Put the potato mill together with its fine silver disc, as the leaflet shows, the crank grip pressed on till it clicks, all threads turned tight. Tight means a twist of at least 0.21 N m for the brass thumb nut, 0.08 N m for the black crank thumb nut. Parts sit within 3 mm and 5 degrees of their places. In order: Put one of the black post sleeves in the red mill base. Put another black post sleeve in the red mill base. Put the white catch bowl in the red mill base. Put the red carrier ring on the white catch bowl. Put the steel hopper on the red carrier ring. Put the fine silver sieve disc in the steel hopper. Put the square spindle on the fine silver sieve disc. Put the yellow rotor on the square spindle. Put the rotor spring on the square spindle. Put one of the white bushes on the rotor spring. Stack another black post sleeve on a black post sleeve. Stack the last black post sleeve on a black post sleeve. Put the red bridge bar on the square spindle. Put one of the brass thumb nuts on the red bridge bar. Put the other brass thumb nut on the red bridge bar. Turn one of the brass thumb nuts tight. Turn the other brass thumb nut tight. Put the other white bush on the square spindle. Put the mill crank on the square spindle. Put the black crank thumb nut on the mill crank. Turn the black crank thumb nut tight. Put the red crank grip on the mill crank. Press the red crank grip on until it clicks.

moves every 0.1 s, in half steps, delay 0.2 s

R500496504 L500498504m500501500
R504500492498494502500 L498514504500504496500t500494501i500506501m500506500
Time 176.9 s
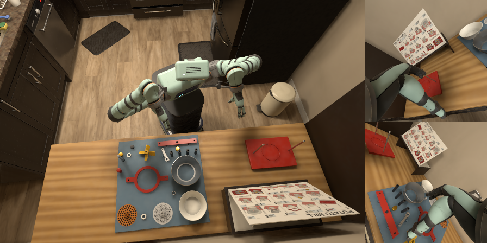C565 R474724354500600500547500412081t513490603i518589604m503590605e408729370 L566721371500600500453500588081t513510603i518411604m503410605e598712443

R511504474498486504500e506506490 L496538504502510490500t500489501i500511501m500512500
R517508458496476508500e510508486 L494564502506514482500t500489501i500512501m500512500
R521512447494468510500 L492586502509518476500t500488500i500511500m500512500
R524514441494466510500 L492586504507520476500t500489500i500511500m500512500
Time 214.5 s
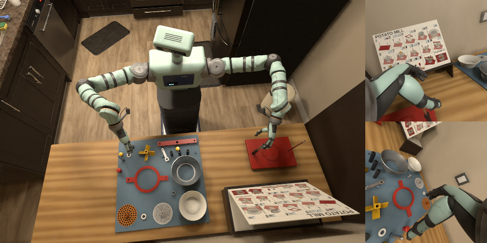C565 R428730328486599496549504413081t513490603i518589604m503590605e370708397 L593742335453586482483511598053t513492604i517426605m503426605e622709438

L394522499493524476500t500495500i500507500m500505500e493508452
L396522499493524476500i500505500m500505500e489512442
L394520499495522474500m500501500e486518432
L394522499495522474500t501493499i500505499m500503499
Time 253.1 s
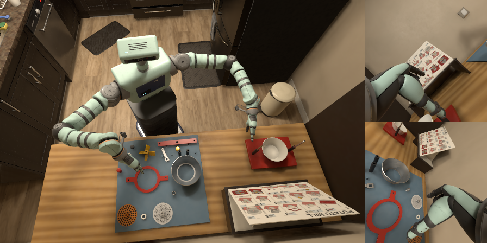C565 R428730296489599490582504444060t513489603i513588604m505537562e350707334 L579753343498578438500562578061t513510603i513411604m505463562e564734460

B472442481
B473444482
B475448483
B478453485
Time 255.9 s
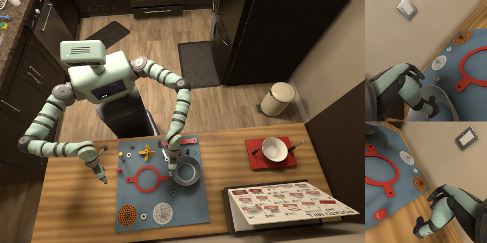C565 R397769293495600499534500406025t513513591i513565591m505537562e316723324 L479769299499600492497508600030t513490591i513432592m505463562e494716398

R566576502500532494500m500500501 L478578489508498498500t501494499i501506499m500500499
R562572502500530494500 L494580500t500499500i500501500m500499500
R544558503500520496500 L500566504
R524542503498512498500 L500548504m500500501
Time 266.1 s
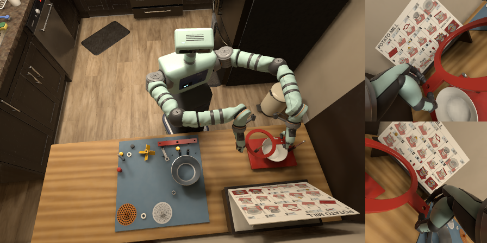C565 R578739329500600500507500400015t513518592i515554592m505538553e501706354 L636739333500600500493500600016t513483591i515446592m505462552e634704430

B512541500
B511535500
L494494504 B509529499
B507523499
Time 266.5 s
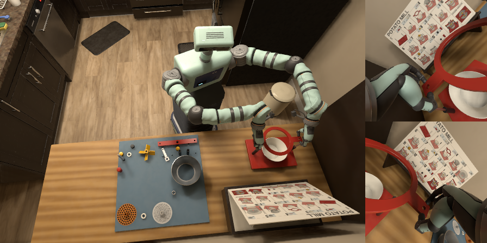C565 R596739331500600500507500400015t513518592i515554592m505538553e520706357 L654739335500600500493500600016t513483591i515446592m505462552e653704432

B505516500
B503510500
hold
hold
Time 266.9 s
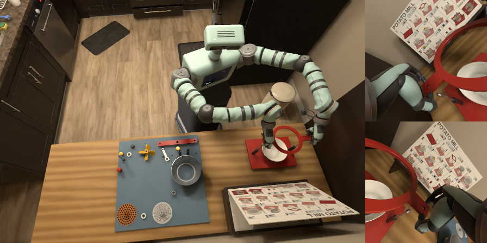C565 R605739332500600500507500400015t513518592i515554592m505538553e528706358 L663739337500600500493500600016t513483591i515446592m505462552e661704433

hold
R502508506 L502508508
R510522508500498500500 L510522512500498500500
R508532506 L508532510
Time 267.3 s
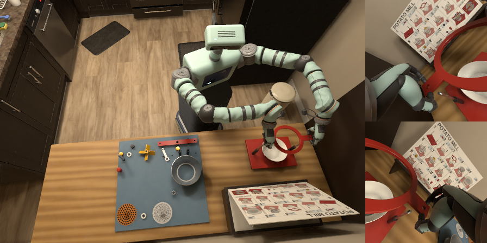C565 R605740332500600500507500400015t513518592i515554592m505538553e529706358 L663740337500600500493500600016t513483591i515446592m505462552e661705434

R500534504 L502534504
R496520502 L496520502
Lt498498498
hold
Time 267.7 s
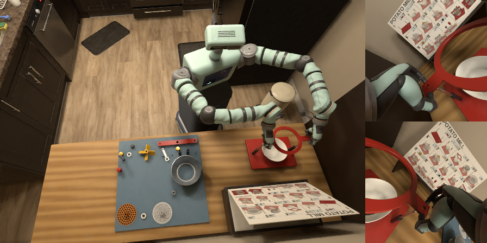C565 R607747333500600500508500400015t513518592i515554592m505538553e529710357 L665747338500600500492500600016t513483591i515447592m505462552e663707435

hold
hold
hold
R496498500
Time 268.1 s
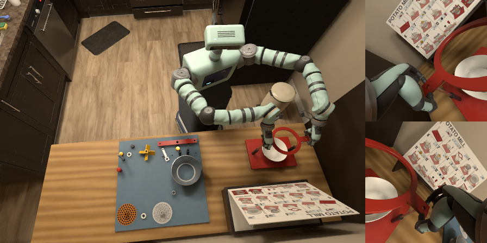C565 R606747333500600500508500400015t513518592i515554592m505538553e529710357 L664747338500600500492500600016t513483591i515447592m505462552e663707435

L498496500
hold
hold
hold
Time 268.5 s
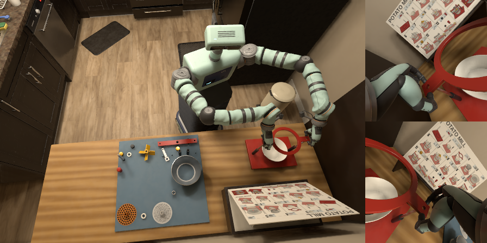C565 R606747333500600500508500400015t513518592i515554592m505538553e529710357 L665747338500600500492500600016t512483591i515447591m505462552e663708435

R496502498498500500500 L496502498498500500500
R496506496 L496508494
R496508496498500500500 L496508496498502500500
R496506500 L496506500
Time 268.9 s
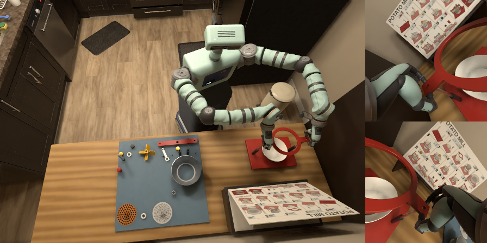C565 R606748332500600499508499400015t513518592i515554592m505538553e529711357 L665748337500600499492501600016t512483591i515447591m505462552e663708434

R496506502 L496506502
R496506502 L496506502
R496506502 L496506502
R496504502 L496504502
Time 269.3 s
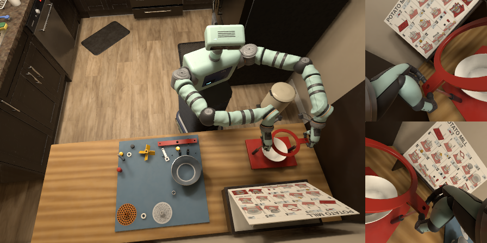C565 R606751332500600499508499400015t513518592i515553592m505538553e529712357 L664751336500600499493501600016t512483591i515447591m505462552e663710434

hold
R496498502
L496496504
hold
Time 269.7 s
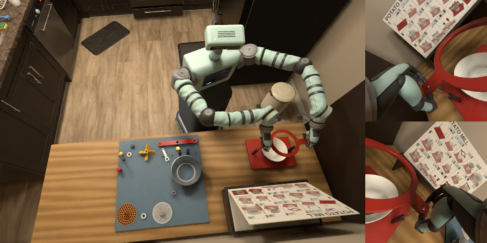C565 R606752332500600499508499400015t513518592i515553592m505538553e529713357 L664752336500600499493501600016t512483591i515447591m505462552e663710434

hold
hold
R496504502500500492500 L498504502500500508500
R496512502500500482500 L498512502498500518500
R496520502501500474500 L498520502497500526500
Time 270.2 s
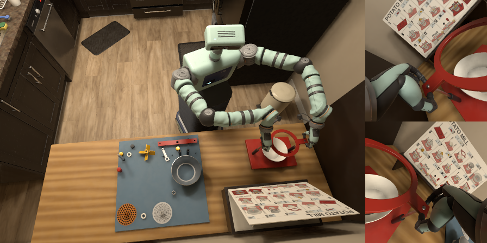C565 R606752332501600499508499400015t513518592i515553592m505538553e528714356 L664752337499600498493501600016t512483591i515447591m505462552e663711434

R494526502503500470500 L498524502497500530500
R496528502503500468500 L498528502497500532500
R496530502503500470500 L498530502497500530500
R496538502503498478500 L498538502497502522500
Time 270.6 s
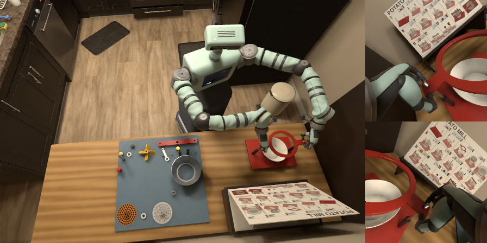C565 R607758332524597500507498400015t513518592i515554592m505538553e519720351 L664758336476597497492502600016t512483591i515447591m505462552e665718435

R496548502500498484500 L498548502500502514500
R496554502500500492500 L496554502500500506500
R496554502 L496552502e496526492
R498540502 L498538504
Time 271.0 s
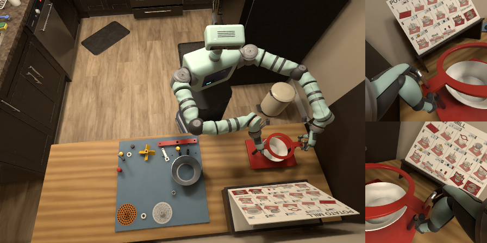C565 R607769332535593501508498400015t513518592i515553592m505538553e514730350 L664769336464593496493501600016t512483591i515447591m505462552e665726434

R498522502 L496522504
R496508504 L496508504500500500500
R496500502 L496500502
Lt500497499
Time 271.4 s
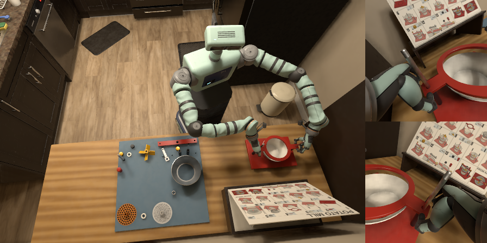C565 R607776332535594501507498400015t513518592i515554592m505538553e514734350 L664776337464593496493501600016t512483591i515447591m505462552e665729434

hold
Rt500502498i501493497 Lt500498499i501505497
Rt500501499i500498499 Lt500499499i501502499
Rt500499500i500501500 Lt500501500i500499500
Rt500499500 Lt500502500i500499500
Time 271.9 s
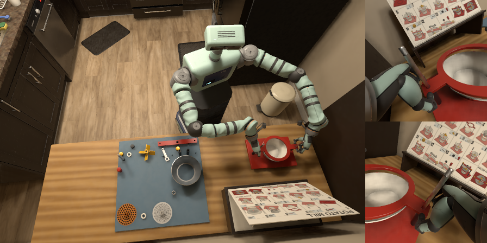C565 R607776332535594501507498400016t513518591i515553592m505538553e514734350 L664776336464593496493501600016t512483591i515446591m505462552e665729433

Rt500498500i500502500 Lt499503500i499498500
Rt500497500i500502500 Lt499503500i499498500
Rt499494500i499507499m500500502 Lt498505500i499493500m500500502
Rt498493500i498511499m500499505 Lt500506500i499489499m500501505
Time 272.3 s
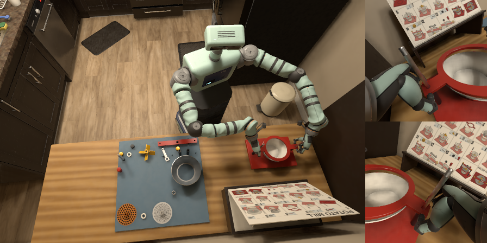C565 R607776332535594501507498400019t513515591i515556593m505538553e514734350 L664776336464593496493501600020t512486591i514444592m505462552e665729433

Rt499496499m500498506 Lt501503500i499491500m500502506
Rt500500499m500499506 Lt502499500m500501506
R496494502t501502499m500500505 L498494502m500500505
R490478502 L504478502
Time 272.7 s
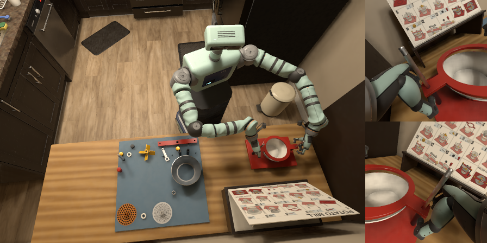C565 R607776332535594501507498400029t512510591i513567592m505536559e514734350 L664776336464593496493501600028t512490591i513434592m505464558e665729433

R480458501 L510460504
R464446499500496502500m500500501 L512446504m500500501
R450444495498490506500 L510434504
R430446490496482510500 L506420504
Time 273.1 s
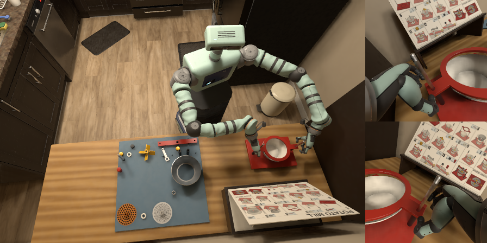C565 R603769332535594501509498400028t513512590i513567592m505537562e510730348 L666769337464593496493502600027t513488591i513434592m505464562e665726433

R416450486496478514500 L500408502
R410454484494476516500 L496406502e486454488
R410456484494474518500 L496412502
R410456486496474518500 L496426502
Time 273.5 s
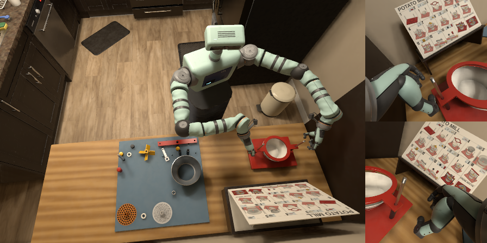C565 R584757328524597502527495404028t513512590i513567592m505536562e494723347 L667748337464593496493501600027t513488591i513434592m505464562e664718433

R410456486496474516500 L496448502
R410454484494474516500 L498470502
R410454484494474518500
R410456486496474518500
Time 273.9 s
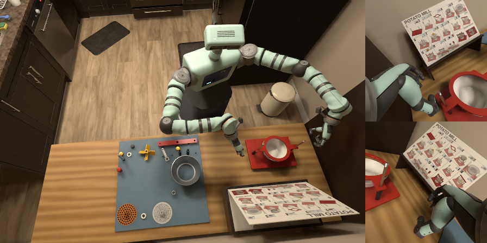C565 R564748325512599501546495411028t513512590i513567592m505536562e475717349 L667739337464593496493501600027t513488591i513434592m505464562e662712431

R412456486496474518500
R412454486494476516500
R412454486494476516500
R412456486494474516500
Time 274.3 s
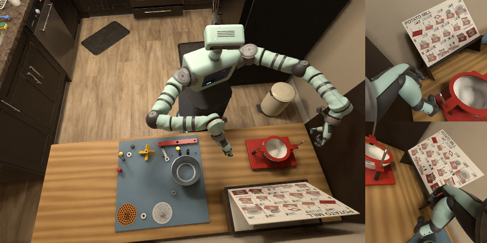C565 R544738321500600497562498422028t513512590i513567592m505536562e460713356 L667739337464593496493501600027t513488591i513434592m505464562e662712431

R416458488496476516500
R430464490496480514500
R448472493496486512500
R472484497498492506500
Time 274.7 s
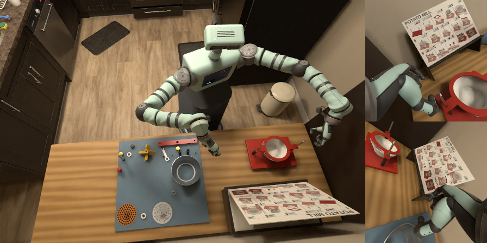C565 R528731318491599493574502433028t513512590i513567592m505536562e449709363 L667739337464593496493501600027t513488591i513434592m505464562e662712431

hold
R500498502
hold
hold
hold
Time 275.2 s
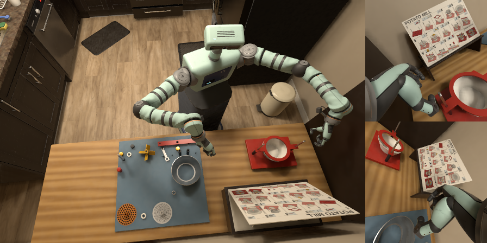C565 R524729317489599492576503435028t513512590i513567592m505536562e448709365 L667739337464593496493501600027t513488591i513434592m505464562e662712431

L500496504
R502496504 L500496506
hold
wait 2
Li500499501m500500501
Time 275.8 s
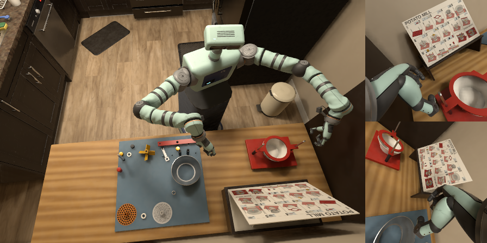C565 R525729318489599492576503435028t513512590i513567592m505536562e448709364 L667739337464593496493501600027t513488591i513434592m505464562e662712431

Lt501503506i500494507m500499510
Lt502511512i502486513m499488530
Lt501518512i503482511m498468539
Lt500518507i505487506m499451532
Li504492500m500463516
